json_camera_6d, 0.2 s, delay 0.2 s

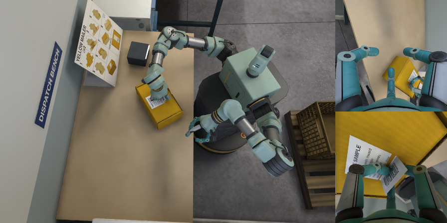R -30 -83 1291, 13 27 95, 87 -50 2, 2, tips 0 -13 129, 6 3 132, -6 3 132. L 116 111 1142, -66 52 54, -62 2 -78, 60, tips 0 38 140, 33 -19 140, -33 -19 140. Base. Camera 1278, 1 -35 -94
{"right": {"position": [-0.030, -0.083, 1.291], "rotation": [-0.484, -0.822, 0.299, 0.866, -0.500, 0.024], "gripper": 0.002, "thumb": [0.000, -0.013, 0.129], "index": [0.006, 0.003, 0.132], "middle": [-0.006, 0.003, 0.132]}, "left": {"position": [0.116, 0.111, 1.142], "rotation": [0.420, 0.853, -0.310, -0.620, 0.021, -0.784], "gripper": 0.060, "thumb": [0.000, 0.038, 0.140], "index": [0.033, -0.019, 0.140], "middle": [-0.033, -0.019, 0.140]}, "base": [0.000, 0.000, 0.000]}

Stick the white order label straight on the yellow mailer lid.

{"right": {"position": [-0.014, -0.090, 1.300], "rotation": [-0.483, -0.824, 0.298, 0.864, -0.502, 0.012], "gripper": 0.044, "thumb": [0.000, -0.037, 0.135], "index": [0.031, 0.017, 0.135], "middle": [-0.028, 0.016, 0.135]}, "left": {"position": [0.116, 0.110, 1.142], "rotation": [0.420, 0.852, -0.312, -0.621, 0.019, -0.784], "gripper": 0.060, "thumb": [0.000, 0.038, 0.140], "index": [0.033, -0.019, 0.140], "middle": [-0.033, -0.019, 0.140]}, "base": [0.000, 0.000, 0.000]}
